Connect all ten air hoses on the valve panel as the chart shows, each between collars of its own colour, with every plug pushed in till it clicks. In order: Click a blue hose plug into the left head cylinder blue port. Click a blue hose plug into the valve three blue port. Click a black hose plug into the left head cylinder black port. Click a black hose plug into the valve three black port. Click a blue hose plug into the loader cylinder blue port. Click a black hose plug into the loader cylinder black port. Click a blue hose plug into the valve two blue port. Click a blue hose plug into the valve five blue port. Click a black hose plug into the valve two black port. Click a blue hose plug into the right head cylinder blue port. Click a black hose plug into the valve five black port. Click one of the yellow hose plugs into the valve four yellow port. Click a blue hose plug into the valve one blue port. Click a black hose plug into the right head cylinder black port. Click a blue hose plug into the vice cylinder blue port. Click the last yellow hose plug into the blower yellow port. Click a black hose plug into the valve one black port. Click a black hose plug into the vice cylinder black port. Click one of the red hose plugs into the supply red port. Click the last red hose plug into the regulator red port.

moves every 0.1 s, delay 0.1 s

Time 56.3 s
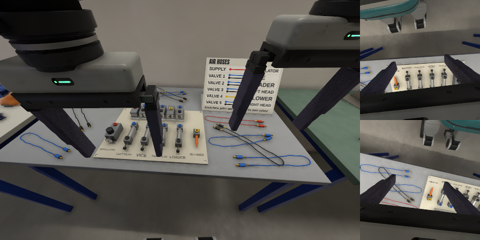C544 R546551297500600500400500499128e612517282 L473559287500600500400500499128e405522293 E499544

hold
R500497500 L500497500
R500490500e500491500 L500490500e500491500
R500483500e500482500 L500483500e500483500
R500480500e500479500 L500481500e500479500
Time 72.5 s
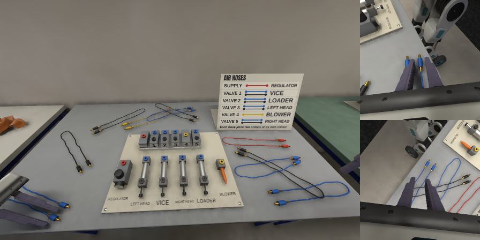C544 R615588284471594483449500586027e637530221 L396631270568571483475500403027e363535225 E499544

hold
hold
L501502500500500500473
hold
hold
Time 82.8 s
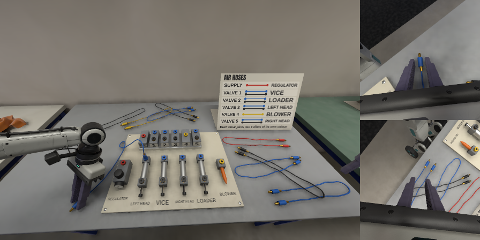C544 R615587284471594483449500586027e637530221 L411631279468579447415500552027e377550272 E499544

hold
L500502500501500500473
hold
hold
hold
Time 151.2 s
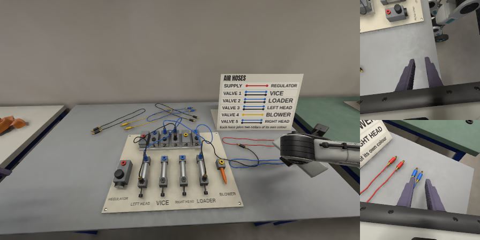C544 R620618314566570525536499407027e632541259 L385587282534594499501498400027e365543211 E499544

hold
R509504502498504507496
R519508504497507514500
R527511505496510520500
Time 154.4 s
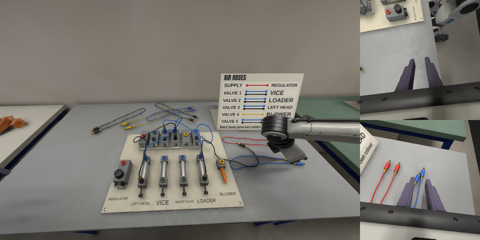C544 R618619317571571504506500400027e624537274 L385587282534594499501498400027e365543211 E499544

hold
hold
R506504500500502500500
R513509500500504500500
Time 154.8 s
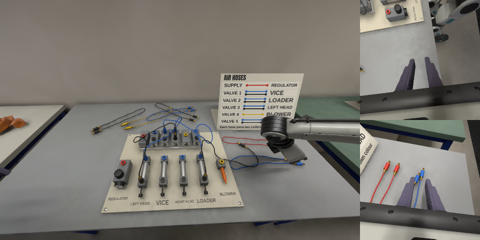C544 R618619317570571504506500400027e624538273 L385587282534594499501498400027e365543211 E499544

R520513500500505500500
R524515500500506500500
R522516500500505500500
R519515500500504500500
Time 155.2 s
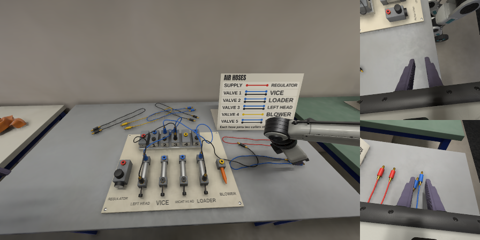C544 R628626317571571497497500400027e626540272 L385587282534594499501498400027e364543211 E499544

R512514500500503500500
R506512500
R502509500
R501507500
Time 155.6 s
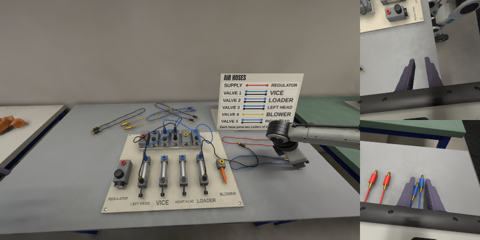C544 R632631317571571495494500400027e625542272 L385587282534594499501498400027e365543211 E499544

hold
hold
R500503500500500501473
hold
hold
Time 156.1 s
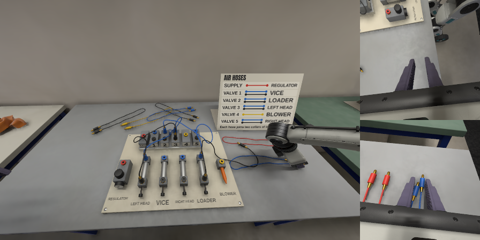C544 R632631317571570496494500400027e626543272 L385587282534594499501498400027e365543211 E499544

hold
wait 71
R500501500500500500500
hold
hold
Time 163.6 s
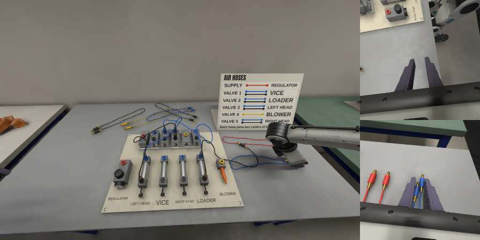C544 R632631317571570496494500400023e625543272 L385587282534594499501498400027e365543211 E499544

hold
R500500500
hold
hold
hold
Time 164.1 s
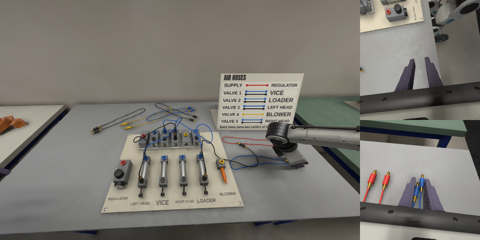C544 R632631317571570496494500400024e625543272 L385587282534594499501498400027e365543211 E499544

hold
R500501500500500500515
R500502500500500500507
R500502500500499501500
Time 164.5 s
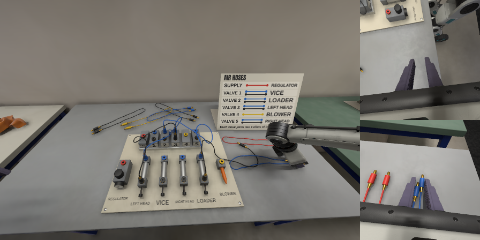C544 R632631317571570496494500400027e625543272 L385587282534594499501498400027e365543211 E499544

hold
R503502497
R508502498
R512503496e505505491
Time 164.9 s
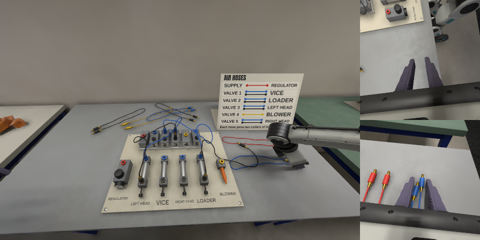C544 R633631317570571496495500400031e627543271 L385587282534594499501498400027e365543211 E499544

R513503495e507506488
R512504495499501499478e505504492
Re502503496
R505504498
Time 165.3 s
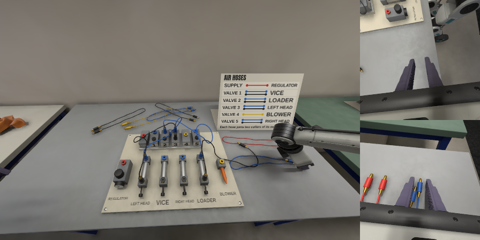C544 R636631316570571496494500400019e628544268 L385587282534594499501498400027e365543211 E499544

hold
R503504498500500500500
hold
R502503497499500500495
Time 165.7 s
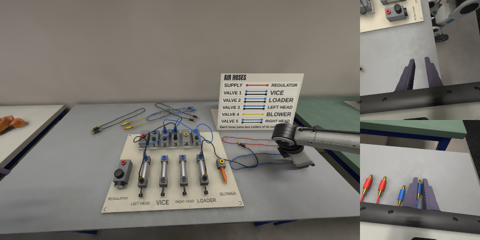C544 R636631316570571496494500400013e628544268 L385587282534594499501498400027e365543211 E499544

R502502493
R502501489
R500501485
R499502486
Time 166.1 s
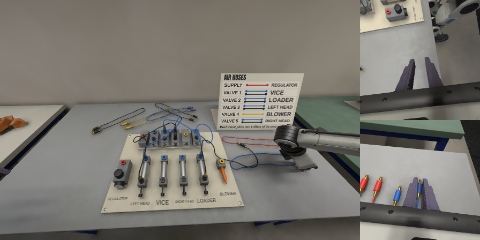C544 R636631311571571496495500400013e630544265 L385586282534594499501498400027e364543211 E499544

R500503490
R500503494499501501514
hold
hold
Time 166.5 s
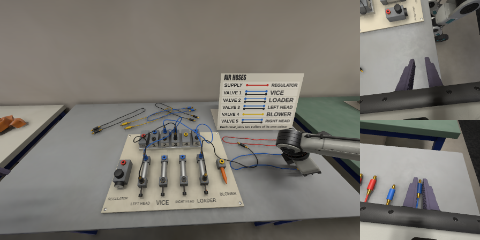C544 R636631309571571496494500400013e631544263 L385586282534594499501498400027e365543211 E499544

hold
hold
hold
R499503502
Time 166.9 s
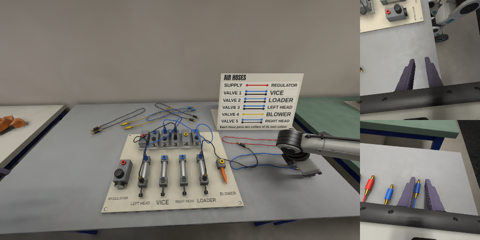C544 R636631308571571495494499400026e631544263 L385586282534594499501498400027e365543211 E499544

R494503502
R490503502
R487503502
R488502502
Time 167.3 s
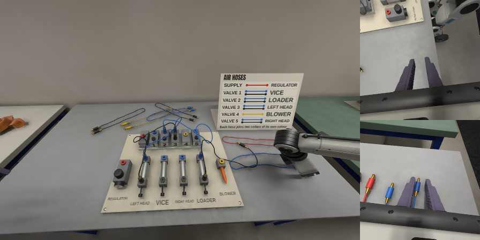C544 R634631308571570495493500400027e630544265 L385586282534594499501498400027e365543211 E499544

R491502502
hold
hold
hold
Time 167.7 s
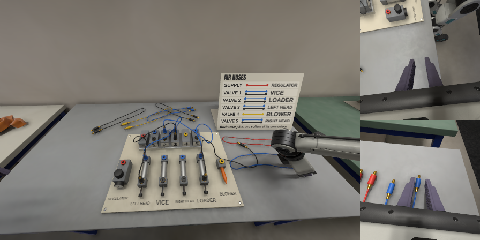C544 R633631308571570495493500400027e629545266 L385586282534594499501498400027e365543211 E499544

R496503504
R495504505500499502473
R495504505
hold
hold
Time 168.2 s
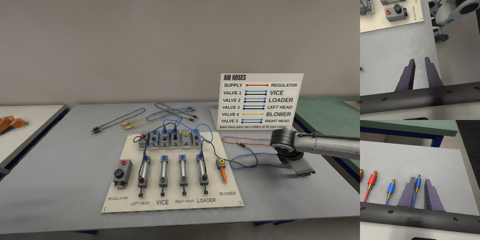C544 R632631309571570495493500400019e629545267 L385586282534594499501499400027e365543211 E499544

hold
hold
hold
hold
R498497501
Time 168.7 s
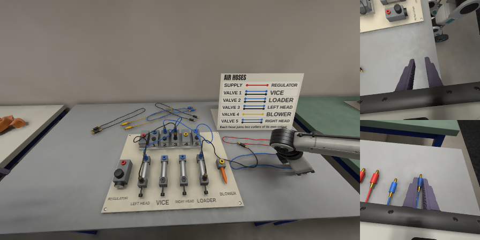C544 R632631310571570496494500400013e629545267 L385586282534594499501498400027e365543211 E499544

R497489502500499502500
R496474503501500503500
R494463502502500505500
R489456504502500509500
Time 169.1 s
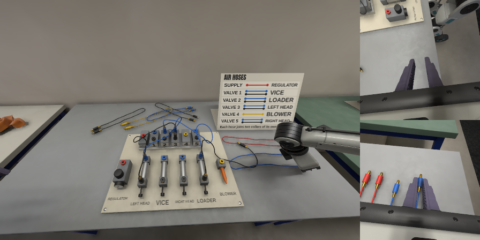C544 R630621310567574497495501400013e632541261 L385586282534594499501498400027e365543211 E499544

R483451507502501512500
R475450510503501515500e504484488
R469452512504501517500
R462456514503501518500
